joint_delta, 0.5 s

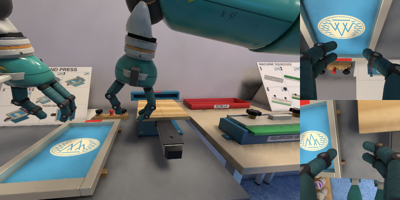R joints 84 33 -60 107 -114 88 -2, 458 35 960, 29 21 -93, 0 -98 -22, 45, tips 0 -32 145, 12 30 146, -12 30 146. L joints 65 69 -46 121 71 -92 -28, 461 241 957, 30 2 -96, 1 100 2, 45, tips 0 31 146, 12 -30 146, -12 -31 146. Torso joints 473. Base. Camera 201 -5 1070, 96 -5 -29, -5 -100 0

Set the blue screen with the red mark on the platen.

R500501500501500500500501t500501500i500501500m500501500 L501499500500500499501501m500500500 B512551512
